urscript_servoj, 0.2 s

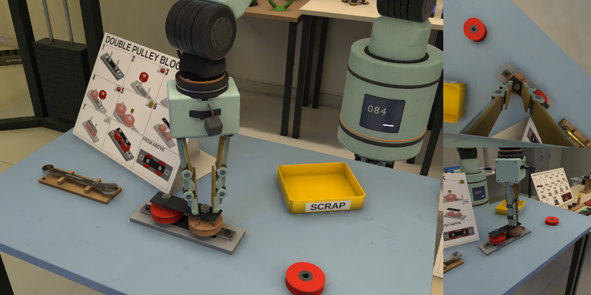R joints 16 50 83 0 47 131, 899 -251 89, 0 0 -100, 54 -84 0, 28. Torso joints 152. Camera 1529 75 635, -78 -36 -52, -42 91 0
servoj([0.2815, 0.8737, 1.4409, 0.0015, 0.8257, 2.2858])
rq_move(214)
set_torso([0.152])

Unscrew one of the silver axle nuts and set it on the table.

servoj([0.2815, 0.8737, 1.4409, 0.0017, 0.8255, 2.2812])
rq_move(240)
